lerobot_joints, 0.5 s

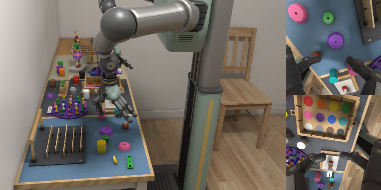R joints 104 34 -119 138 -67 -7 -3, 334 -149 135, -1 0 -100, -98 -22 1, 30, tips 0 -25 129, 23 97 134, 0 23 131, -23 103 129. L joints 96 42 -124 129 -63 -14 -36, 357 197 72, -1 0 -100, 88 -47 -1, 55, tips 0 39 137, 23 -99 132, 0 -34 134, -23 -103 129. Torso joints 785. Base. Camera 421 1310 723, -16 -88 -44, -99 15 5
{"right_j1.pos": 103.9, "right_j2.pos": 33.7, "right_j3.pos": -118.8, "right_j4.pos": 138.1, "right_j5.pos": -67.2, "right_j6.pos": -7.1, "right_j7.pos": -2.6, "right_grip.pos": 24, "right_thumb_x.pos": 0.0, "right_thumb_y.pos": -25.0, "right_thumb_z.pos": 128.7, "right_index_x.pos": 23.0, "right_index_y.pos": 97.3, "right_index_z.pos": 133.8, "right_middle_x.pos": 0.0, "right_middle_y.pos": 22.9, "right_middle_z.pos": 130.6, "right_ring_x.pos": -23.0, "right_ring_y.pos": 103.1, "right_ring_z.pos": 128.6, "left_j1.pos": 96.1, "left_j2.pos": 42.1, "left_j3.pos": -124.0, "left_j4.pos": 129.4, "left_j5.pos": -63.3, "left_j6.pos": -14.1, "left_j7.pos": -35.6, "left_grip.pos": 44, "left_thumb_x.pos": 0.0, "left_thumb_y.pos": 38.8, "left_thumb_z.pos": 136.9, "left_index_x.pos": 23.0, "left_index_y.pos": -99.4, "left_index_z.pos": 132.1, "left_middle_x.pos": 0.0, "left_middle_y.pos": -34.4, "left_middle_z.pos": 134.0, "left_ring_x.pos": -23.0, "left_ring_y.pos": -102.8, "left_ring_z.pos": 129.0, "t1.pos": 784.8, "forward.pos": 0.0, "left.pos": 0.0, "turn_left.pos": 0.0}

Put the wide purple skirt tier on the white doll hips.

{"right_j1.pos": 101.0, "right_j2.pos": 37.4, "right_j3.pos": -121.4, "right_j4.pos": 137.3, "right_j5.pos": -66.9, "right_j6.pos": -11.7, "right_j7.pos": -7.4, "right_grip.pos": 24, "right_thumb_x.pos": 0.0, "right_thumb_y.pos": -24.9, "right_thumb_z.pos": 128.7, "right_index_x.pos": 23.0, "right_index_y.pos": 102.4, "right_index_z.pos": 129.0, "right_middle_x.pos": 0.0, "right_middle_y.pos": 22.7, "right_middle_z.pos": 130.5, "right_ring_x.pos": -23.0, "right_ring_y.pos": 103.6, "right_ring_z.pos": 128.9, "left_j1.pos": 94.8, "left_j2.pos": 42.7, "left_j3.pos": -125.2, "left_j4.pos": 126.4, "left_j5.pos": -62.0, "left_j6.pos": -14.6, "left_j7.pos": -40.5, "left_grip.pos": 38, "left_thumb_x.pos": 0.0, "left_thumb_y.pos": 36.0, "left_thumb_z.pos": 132.4, "left_index_x.pos": 23.0, "left_index_y.pos": -102.3, "left_index_z.pos": 129.1, "left_middle_x.pos": 0.0, "left_middle_y.pos": -34.9, "left_middle_z.pos": 133.7, "left_ring_x.pos": -23.0, "left_ring_y.pos": -101.8, "left_ring_z.pos": 129.1, "t1.pos": 785.1, "forward.pos": 0.0, "left.pos": 0.1, "turn_left.pos": 0.0}
